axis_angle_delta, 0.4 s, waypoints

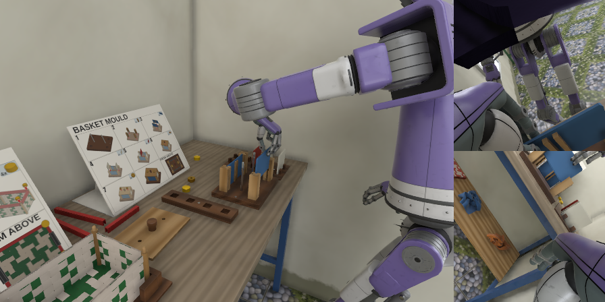R 96 -201 769, 31 -18 -93, 80 58 15, 96, tips 15 -12 123, 21 106 124, 4 106 125, -13 107 122. L 409 116 955, -2 5 -100, 88 47 1, 2, tips 15 -37 124, 24 -53 125, 6 -54 125, -10 -43 56. Base. Camera -193 823 1303, 71 -61 -36, -64 -77 4

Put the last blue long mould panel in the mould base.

right thumb: 0.0 0.0 0.0; index: 0.0 0.0 0.0; ring: 0.0 0.0 0.0
left position: 0.0 0.0 -4.2; rotation: 0.41 -0.90 0.15 0.1; gripper: 0.0; thumb: 0.1 -1.1 -0.3; index: -0.2 0.6 -0.2; middle: -0.1 0.4 -0.2; ring: 0.0 0.0 0.0
base: 0.0 0.0 0.0
